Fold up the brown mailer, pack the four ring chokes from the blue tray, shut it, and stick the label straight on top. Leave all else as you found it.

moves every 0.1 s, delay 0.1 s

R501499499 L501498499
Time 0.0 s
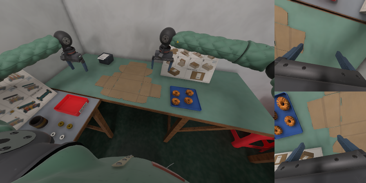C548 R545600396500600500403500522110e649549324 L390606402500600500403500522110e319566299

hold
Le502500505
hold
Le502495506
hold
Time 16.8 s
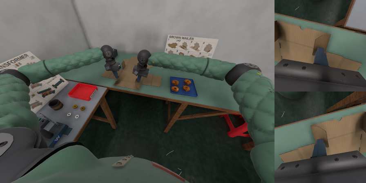C548 R505624390486599504404486525000e628567336 L458624403514599496404514525000e344575336

R549487507498501495500 L463486530501500505500e498491500
R552499515499500496500 L464497538501500504500e502496503
R552506519499500497500 L465506541501500503500e506501506
R551508519499500497500 L466509541501500503500e507504507
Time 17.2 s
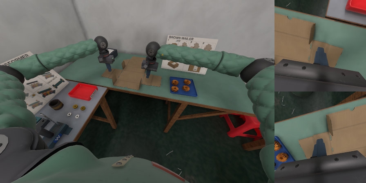C548 R525617393494600502404494526000e639560331 L443616416506600498404506526000e342571336

R550511515 L464512538501500503500e507504507
R551514512500500498500 L462514535501500503500e506504506
R550518508500500497500 L462518531502500503500e506504506
R545522505499500497500 L466522527502500503500
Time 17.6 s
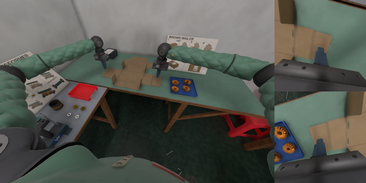C548 R543621399497600500403497526000e648561323 L429621430503600498403503526000e343571336

R530527503 L477527517
R512530501 L491530506
R502526499 L499526500
R500517499 L501518499
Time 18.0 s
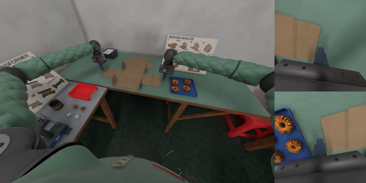C548 R559633402500600499403500526000e653566319 L417633440500600500403500526000e343573336

R500508498 L501508499
hold
hold
hold
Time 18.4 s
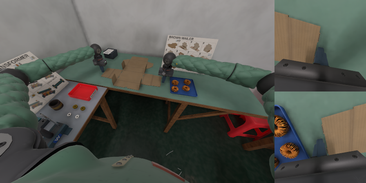C548 R559638402500600500403500526000e653568319 L417638440500600500403500526000e344575336

R495500500500500500500 L505500497
R490499501 L509499496
R490494501 L508494496
R496488500 L505487498
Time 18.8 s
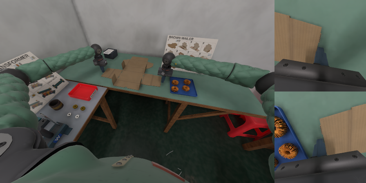C548 R557638403500600500403500526000e651568320 L418638440500600500403500526000e344575337

R495477500 L507476497
R490469501 L512469496
R482466503 L519466494
R480468504 L521468494e510494512
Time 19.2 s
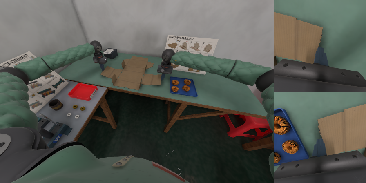C548 R555631403501600499403501526000e651565321 L420630439499600500403499525000e344573337

R497477499 L504477499e505493507
R515488495e510495492 L486488503
R503500499502500504500 L500500498499500495500
R479508505502500507540 L524507492498500493540
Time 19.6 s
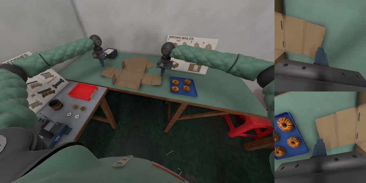C548 R554622403500600499403501526000e651560321 L421622439499600500403499526000e344570338

R475509505501500506540 L525508493498500495540
R490503502501500503540 L511503498500500498540
R499498499501500501540 L501498498500500499540
R501497497500500500540 L500496497500500500538
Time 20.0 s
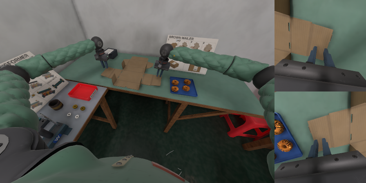C548 R547625405494600501404494526014e648563323 L428625437506600498404506526023e346572338

R501498498500500500528
R501499499
hold
R500502499 L501503499
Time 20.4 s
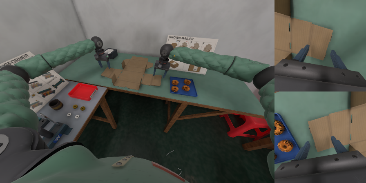C548 R547624405493600502404493526072e648563323 L428624437506600498404507526072e345572338

R500521499 L501521499
R499539499 L502538498
R496534500 L506533498
R492512502 L510511497
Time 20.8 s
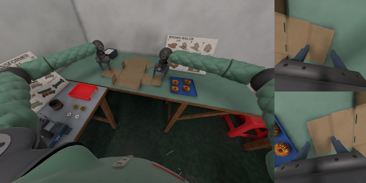C548 R547633405493600501404493526072e648568323 L428633437506600498404507526072e346575338

R492490502 L510489497
R493478500 L508477496
R488472501500500499500 L513472495
R483472503 L518472494501500501500e511493513
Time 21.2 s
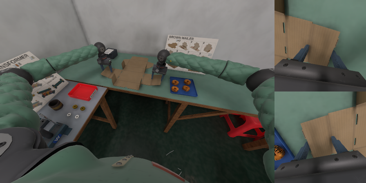C548 R545634406494600501404494526072e645568324 L430634436506600498403506525073e347576339

R477476505499500498500 L524477493501500502500
R474481506499500497462 L528480493501501503462
R483489503500500497500 L518488495500501503500
R496495500500500498500 L506494498501500503500
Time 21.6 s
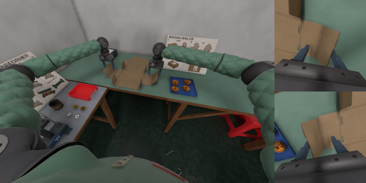C548 R537624408497600500403497526072e638562332 L438624434503600499403504526073e350573343

R502497498500500499500 L500497498
hold
hold
R500499499500500500465 L501499499500500500465
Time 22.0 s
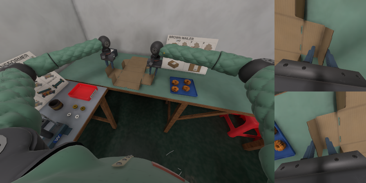C548 R535622408500600500403500526034e636561332 L440622434500600500403500526035e351572343

hold
hold
R499498499
L504498498
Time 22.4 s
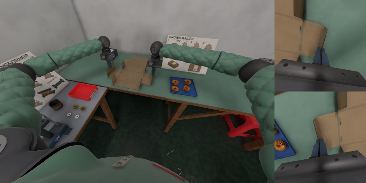C548 R535622408501600499403501526002e636561333 L439622434499600501403499526002e351572344

hold
hold
R497493500 L505493498
R496487500 L506486497
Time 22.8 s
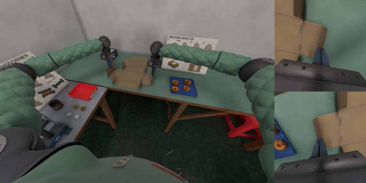C548 R535622408502600499403502526001e636561333 L440622434498600501403498526002e351572344

R493480500 L509480497
R490477501 L511477496
R485475502 L516475495
R481475504 L520475494
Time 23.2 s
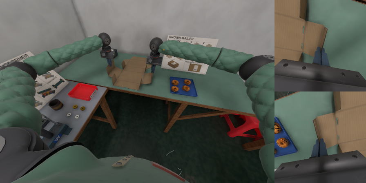C548 R534616409502600499403503526001e634557334 L441616433498600501403498526002e352571345

R477479505 L524478493
R474483506 L528482492
R470487507 L531486491e519500516
R471492507501500503523 L530492492499500498523e517500514
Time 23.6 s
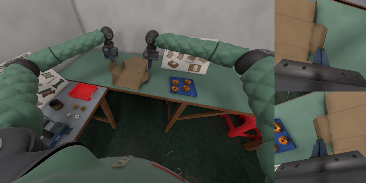C548 R527607411502600499403503526001e627553338 L448607432498600501403498526002e356569349

R480498504 L520497494
L510500497
hold
R502494498501500501530 L501494498500500499530
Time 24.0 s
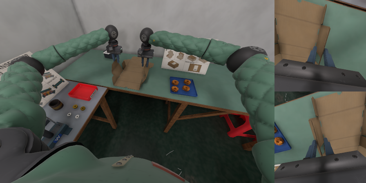C548 R517605413501600499403501526025e621552341 L458605429499600500403499526025e360568352

R505486497 L496486498
R509478496 L491478500
R510474496 L491474501
R507477497500501500500 L493477500500501500500
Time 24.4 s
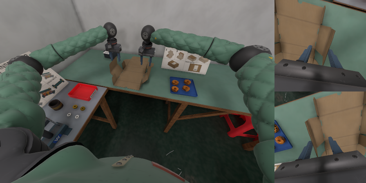C548 R519600412500600500403500526055e623550340 L456600429500600500403500526055e358566351

R497487502499506499500e486494507 L495486493500506500500
R487498508498512499460e477498511 L497496485500512500460
R479504511497516499460 L497502479500516500460
R477504512497518498460 L498503476500518500460e491501492
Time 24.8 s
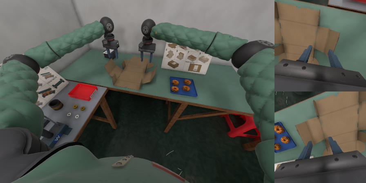C548 R518595414501600498406501534055e621546341 L453594427500600500406500534055e356564350

R477503511498519498460 L498502476500518500460
R477504511498520498500 L498502475500519500477
R478505511497519499500 L498503475500518500500
R477504512497519499500 L498502476500518500500
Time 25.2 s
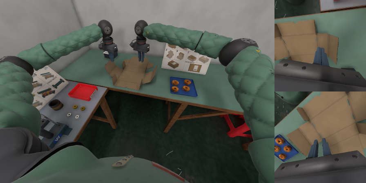C548 R508598419503600494419506558006e609546346 L452597417500600500418500558000e351565345

R478506511498519498500 L498503475500518500500
R479508510498518498500 L497503476500518500500
R482510509498518499500 L497503476500518500500
R484512508498519499500 L498503476500518501500
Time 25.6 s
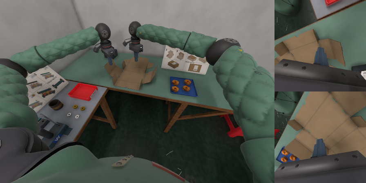C548 R500600424503599489436510576000e596548350 L451598408500600500434500575000e346565340

R486514507498519498500 L498504477500518501500
R487516506498519498500 L499506479500519500500
R488519504498519499500 L498508481499519500500
R490523503497519499500 L498509482499519500500
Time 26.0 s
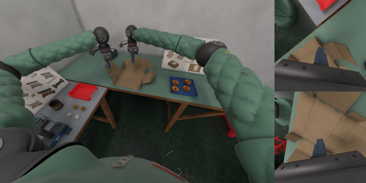C548 R492607428501599484462515591000e588551353 L450601398500600501459499591000e342565336

R492524503497519499500 L499511483500518500500e494501493
R494524502498519498500 L499514484500518500500
R494525501498519498500 L500516486500518500500
R493525502497519498500 L501519488500518500500
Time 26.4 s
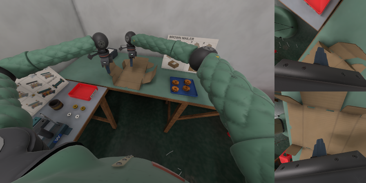C548 R489616430499598480486519597000e582558353 L449606392500600500482500598000e339565332

R493525503497518499500 L501520490500518500500
R493526502498518499500 L500521491500518500500
R495523501499514499500 L500522492500517500500
R497519500499509499500 L501522493500515500500
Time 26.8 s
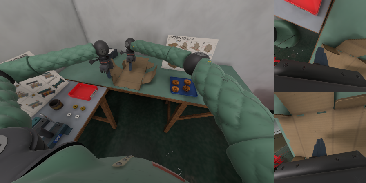C548 R486629431495597477517524596000e578565354 L449616388500600500512500599000e338568329

R499517499 L501522497500509500500
R501516499500502500500 L502521500
R501509499 L501512501
hold
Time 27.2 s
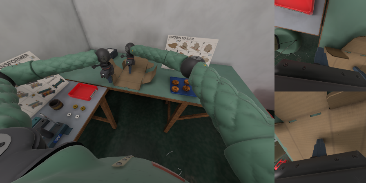C548 R485637432494597476525525594000e576569353 L449625387500600500526500597000e338571329

hold
hold
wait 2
L501499500
hold
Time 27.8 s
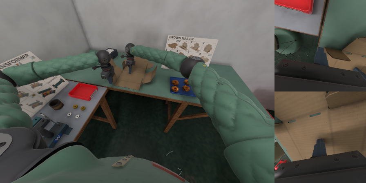C548 R484637432494597476525525594000e575569354 L449627387500600500526500597000e338572329

hold
L501498499
hold
L502498500
L505498505
L508497511
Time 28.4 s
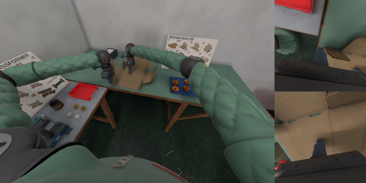C548 R484637432494597476525525594000e575569354 L449627388500600500525500597000e338572329

L508491514
L507484516
L506479521e512495515
L508479526
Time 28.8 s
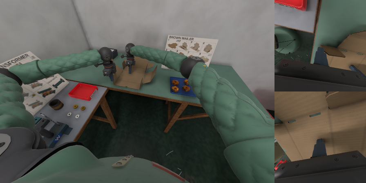C548 R485637433494597476525525594000e575569354 L452624393500600499526501597000e341572334

L510483532
L509489529
L501498500
L497506470
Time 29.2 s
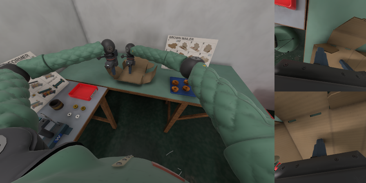C548 R484637433494597477525524594000e575569354 L455617405500600499526501597000e347571341

R500503497 L515508465503500499500
L538508477505500499540
L547511492506500499540e526512524
L539515499506500498540
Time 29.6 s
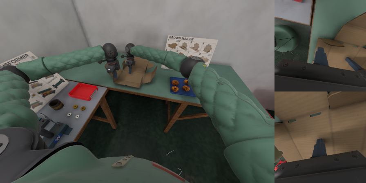C548 R485637433494597477525524594000e576569354 L462620395501600503525497597000e348573340

L522509500504500498540
L507502499501500499540
L500498499500500500529
hold
